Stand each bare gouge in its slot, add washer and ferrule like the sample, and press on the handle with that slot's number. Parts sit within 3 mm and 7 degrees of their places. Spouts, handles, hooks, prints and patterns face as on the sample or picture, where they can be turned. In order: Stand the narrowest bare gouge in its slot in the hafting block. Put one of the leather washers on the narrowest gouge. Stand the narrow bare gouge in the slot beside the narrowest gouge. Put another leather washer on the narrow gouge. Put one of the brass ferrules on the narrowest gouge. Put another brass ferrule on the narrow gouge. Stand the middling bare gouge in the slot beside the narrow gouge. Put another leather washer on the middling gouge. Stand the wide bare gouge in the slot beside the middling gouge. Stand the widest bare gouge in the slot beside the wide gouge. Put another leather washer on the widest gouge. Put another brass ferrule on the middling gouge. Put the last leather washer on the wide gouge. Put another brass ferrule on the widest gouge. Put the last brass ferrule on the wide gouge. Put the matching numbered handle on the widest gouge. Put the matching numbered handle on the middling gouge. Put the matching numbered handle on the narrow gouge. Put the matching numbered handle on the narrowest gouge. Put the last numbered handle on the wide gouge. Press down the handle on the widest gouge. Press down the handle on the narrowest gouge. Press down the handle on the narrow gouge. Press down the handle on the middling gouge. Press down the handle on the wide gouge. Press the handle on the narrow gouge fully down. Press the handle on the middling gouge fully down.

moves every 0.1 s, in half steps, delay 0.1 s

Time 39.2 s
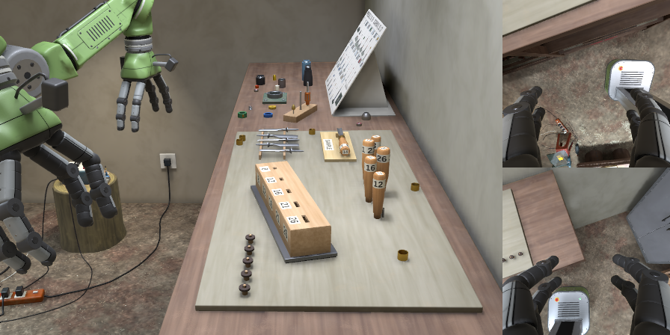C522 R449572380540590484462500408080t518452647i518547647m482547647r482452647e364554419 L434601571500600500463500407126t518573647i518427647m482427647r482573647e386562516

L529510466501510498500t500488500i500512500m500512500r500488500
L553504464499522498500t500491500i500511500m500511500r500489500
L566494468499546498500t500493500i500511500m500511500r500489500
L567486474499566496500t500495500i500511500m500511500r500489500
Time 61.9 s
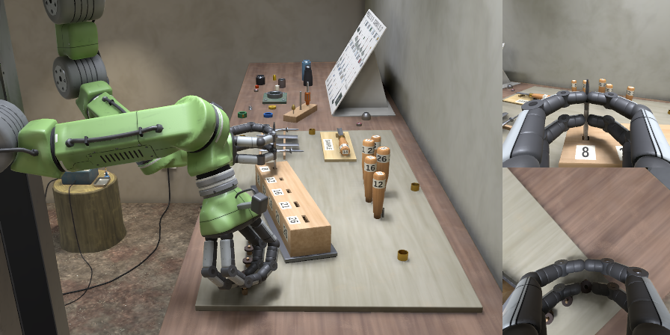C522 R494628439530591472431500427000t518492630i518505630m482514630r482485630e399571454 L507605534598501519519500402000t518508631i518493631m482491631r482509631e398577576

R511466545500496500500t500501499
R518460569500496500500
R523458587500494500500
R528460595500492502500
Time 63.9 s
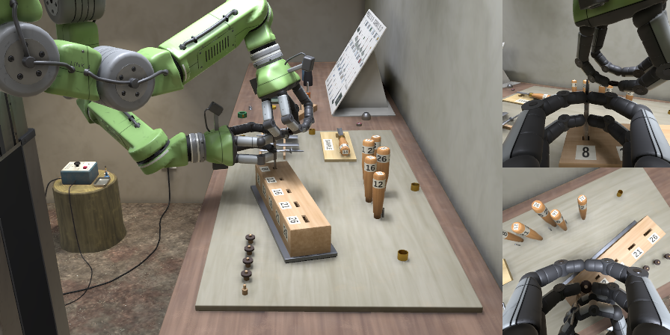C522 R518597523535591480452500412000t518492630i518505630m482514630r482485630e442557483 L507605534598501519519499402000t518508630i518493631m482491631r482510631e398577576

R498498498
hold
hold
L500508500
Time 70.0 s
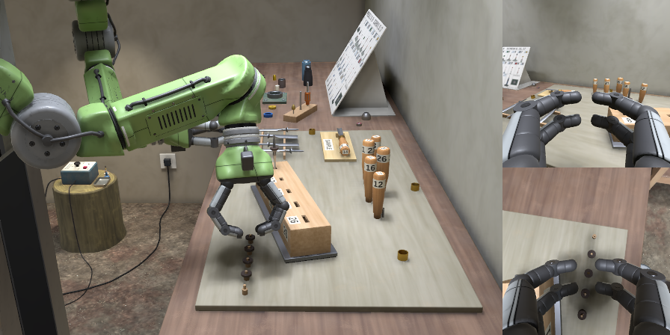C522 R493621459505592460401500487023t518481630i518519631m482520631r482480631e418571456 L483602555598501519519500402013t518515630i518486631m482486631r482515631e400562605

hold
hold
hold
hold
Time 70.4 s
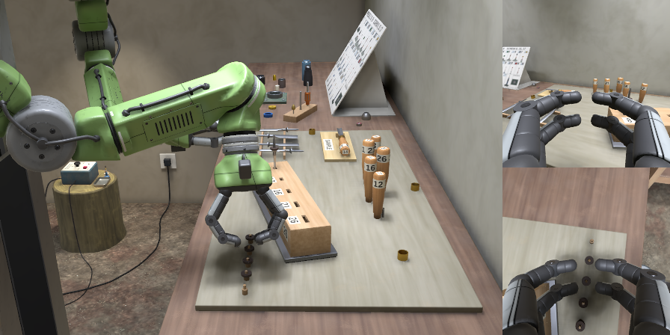C522 R493622457505591460401500488023t518481630i518519631m482520631r482480631e417571456 L483602555598501519519499402013t518515630i518486631m482486631r482515631e400562605

hold
R500500498
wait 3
R500512500
R500526500
R498536500
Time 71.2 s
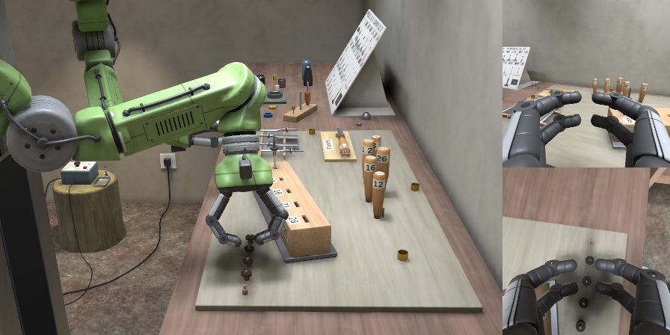C522 R493624457505591460401500488023t518481630i518519631m482520631r482480631e418572456 L483602555598501519519499402013t518515630i518486631m482486631r482515631e400562605

R500536500
R500532500
R498524500t500503500i500497500m500497500r500503500
R498514500t500505500i500495500m500495500r500505500
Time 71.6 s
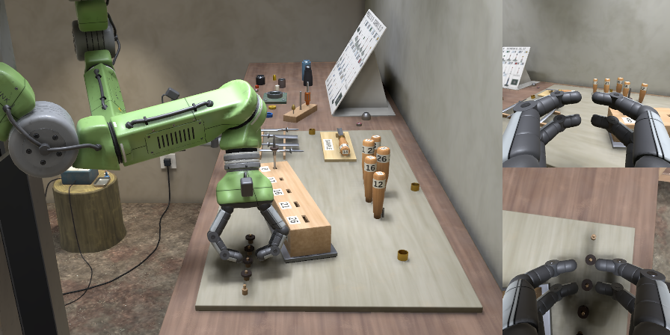C522 R493631457505591460401500488023t518481630i518519631m482520631r482480631e418574456 L483602555598501519519499402013t518515630i518486631m482486631r482515631e400562605

R498506498i500495500m500495500r500505500
Rt500503501i500495500m500495500r500505500
Rt500503501i500495500m500495500r500505500
Rt500503500i500495500m500500499r500500499
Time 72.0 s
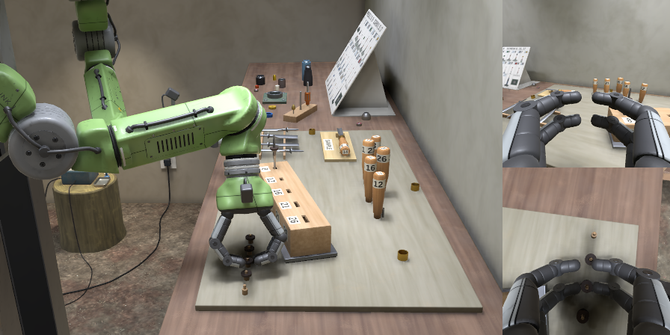C522 R493632457505591460401500488012t518486631i518514631m482515631r482485631e417574456 L483602555598501519519499402013t518515630i518486631m482486631r482515631e400562605

Rt500503500i500495500m500500499r500500499
Rt500504500i500495500
Rt500504500i500495500
Rt500504500i500495500
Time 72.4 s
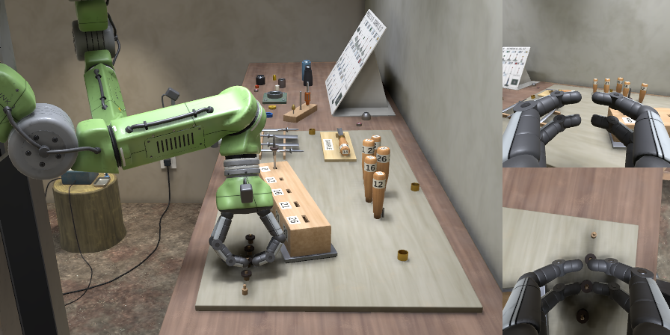C522 R493632457505591460401500488002t518490631i518508631m482515631r482484631e417574456 L483602555598501519519499402013t518515630i518486631m482486631r482515631e400562605

Rt500504500
Rt500504500
Rt500500499i500497498m500498499r500502499
Rt500500498i500496497m500496498r500504498
Rt500501498i500495497m500495498r500505498
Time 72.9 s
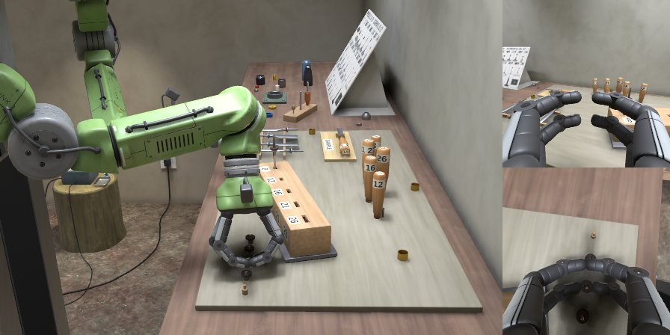C522 R493632457505591460401500488000t518493631i518506631m482515631r482485631e417574456 L483602555598501519519499402013t518515630i518486631m482486631r482515631e400562605

R500494500
R500490500m500496499
R498486498
R498484498
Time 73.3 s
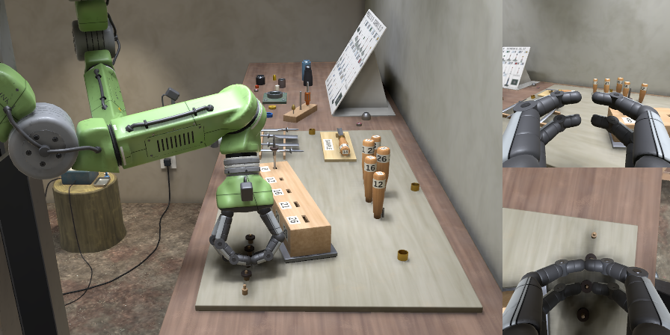C522 R493631458505591460401500488000t518492631i518505631m482514630r482486630e417574456 L483602555598501519519499402013t518515630i518486631m482486631r482515631e400562605

R500484498
R500488500
hold
hold
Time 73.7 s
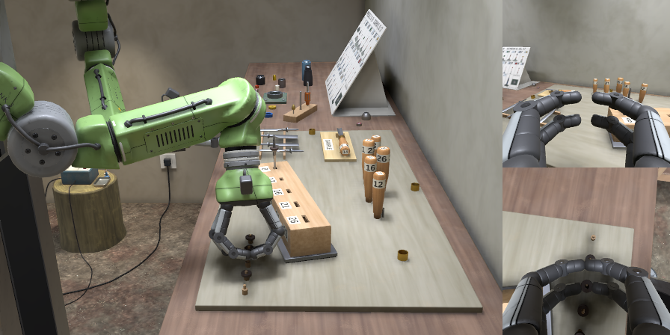C522 R493628458505591460401500488000t518492631i518505631m482515631r482486630e417573456 L483602555598501519519499402013t518515630i518486631m482486631r482515631e400562605

hold
L503490490506502502500t500501500i500499500m500499499r500501499
Ri500497498 L509478477514504505500
L517470455529510512500m500499500r500501500
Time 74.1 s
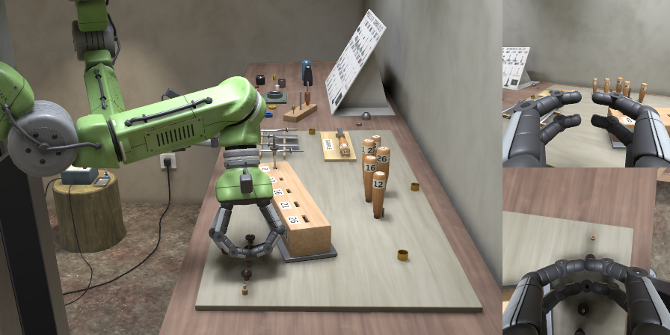C522 R493628458505591460401500488000t518492631i518505631m482515631r482486630e418573456 L484601554598501519519502402013t518515630i518485631m482485631r482515631e399562604

Rt500501499 L526468434541516518500
L537470420549522519500
L545474413553526519500
L553476413553526517500e474526437
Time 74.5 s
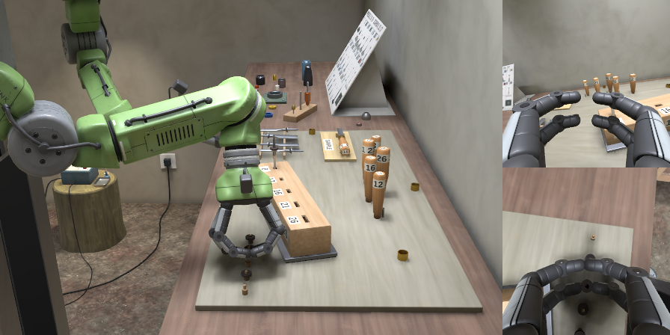C522 R493628458505591460401500488000t518492631i518504630m482515631r482486630e418573456 L490595540599509509505533406015t518515630i518485631m482484631r482516631e393564597

L561474414553528515500e484530431
L572470424553528513500e491530420
R500498498 L581464439551524511500
L592460463546516505500
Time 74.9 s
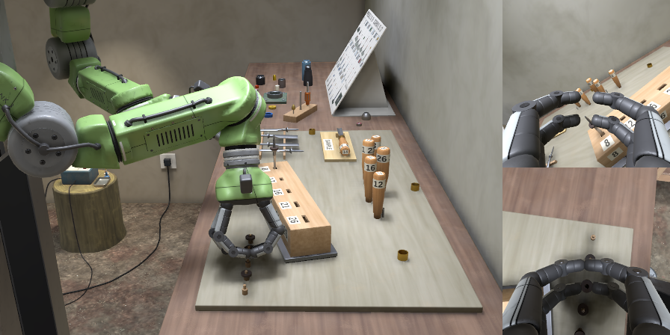C522 R493628458505591460401500488000t518492631i518504630m482515631r482486630e418573456 L502591525599517497487562422015t518515630i518485631m482484631r482516631e391569585

L601456488542510504500
L601458520536500502500
L595462546528490502500
L584470567522482505500
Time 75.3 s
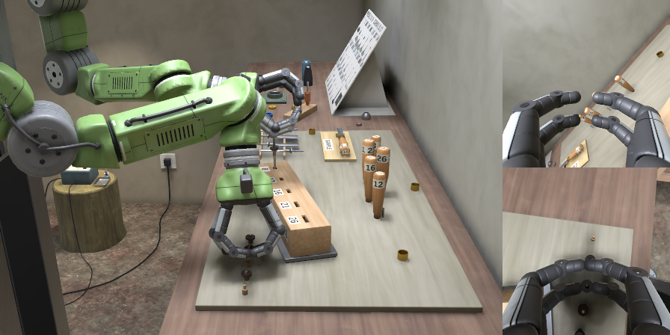C522 R493628457505591460401500488000t518492631i518504630m482515631r482486630e418573456 L524582523598521498481583447015t518515630i518485631m482484631r482516631e399573564

L575476582518476505500
Rt500501499 L562486595515472509500
L552494603511468511500
L538504606507466514500
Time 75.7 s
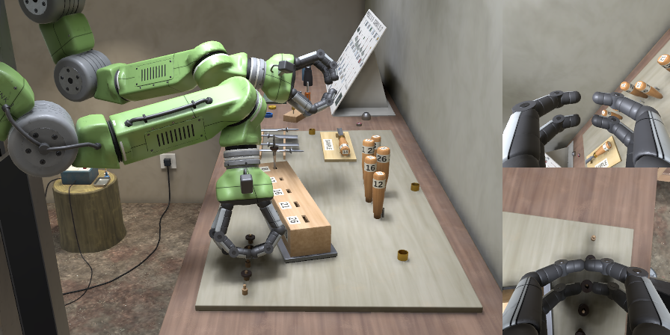C522 R493628457505591460401500488000t518492630i518504630m482515631r482486630e418573456 L540578541595524517486588455015t518515630i518485631m482484631r482516631e409573556

Ri500498498 L528512609505464516500
L517518611501462520500
L507526612497462522500
Ri500498499 L494534609493462524500
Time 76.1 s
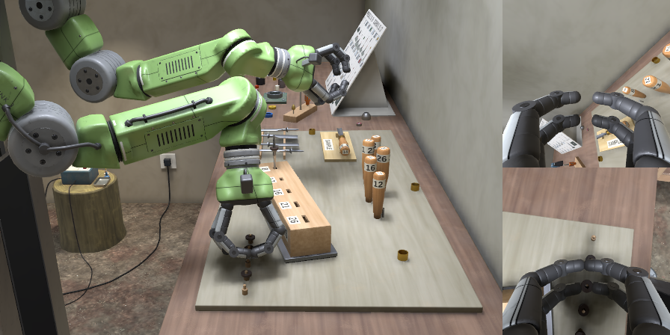C522 R493628457505591460401500488000t518491630i518504630m482515631r482486630e418573456 L545580561587533537487588454015t518515630i518485631m482484631r482516631e416572553

L484542603490462529500
L474548596484460531500
L463556588480460533500
L454562577474462534500
